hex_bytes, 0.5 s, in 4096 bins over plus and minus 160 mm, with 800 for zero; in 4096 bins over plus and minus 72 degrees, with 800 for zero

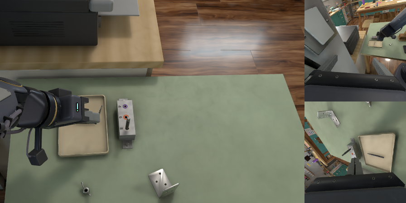R -37 671 352, 63 72 30, -77 63 10, 1. L -497 422 362, 72 51 47, 38 29 -88, 110. Camera 765, 12 85 51, 99 -14 0

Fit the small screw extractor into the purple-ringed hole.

6EC6E98A88DC7AB26CFFF800800800800800800000
